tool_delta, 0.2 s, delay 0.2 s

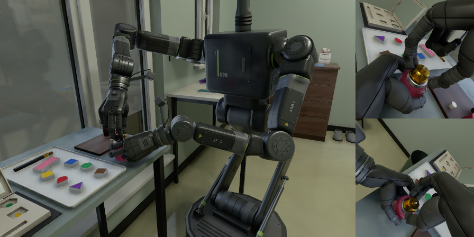R -186 282 698, 1 100 2, -13 2 -99, 32, tips 15 23 124, 24 70 125, 6 71 126, -10 40 65, -21 39 59. L -199 336 705, -71 45 54, 61 0 80, 36, tips 15 -19 124, 24 -68 125, 6 -73 125, -11 -43 56, -22 -42 51. Base. Camera 369, -1 32 95, 100 2 0

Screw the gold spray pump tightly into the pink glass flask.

R499501500499500436501t500500500i500500500m500500500r500500500l501500500 L500500500500500500485t499482496i499504499m500512496r500500500l501500500 B500500500
